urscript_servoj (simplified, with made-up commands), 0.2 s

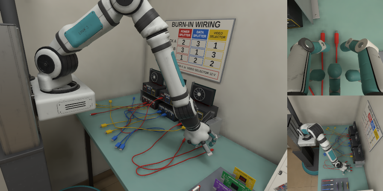R joints 47 46 108 96 21 14, 541 -383 848, 57 -8 -82, -74 -50 -46, 36, tips 0 -29 146, 29 -9 146, 16 22 108, 12 -17 93, -25 -9 109. Torso joints 713. Base. Camera -43 -704 1305, 56 75 -36, 81 -58 6
servoj([0.8197, 0.7969, 1.8813, 1.6731, 0.3679, 0.2428])
rq_move(198)
set_thumb([0.000, -0.029, 0.146])
set_index([0.029, -0.009, 0.146])
set_middle([0.016, 0.022, 0.108])
set_ring([0.012, -0.017, 0.093])
set_little([-0.025, -0.009, 0.109])
set_torso([0.713])
set_base([0.000, 0.000, 0.0000])

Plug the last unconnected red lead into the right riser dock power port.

servoj([0.7979, 0.8637, 1.8119, 1.6953, 0.3538, 0.2481])
rq_move(199)
set_thumb([0.000, -0.028, 0.146])
set_index([0.029, -0.009, 0.147])
set_ring([0.012, -0.017, 0.094])
set_little([-0.026, -0.009, 0.109])
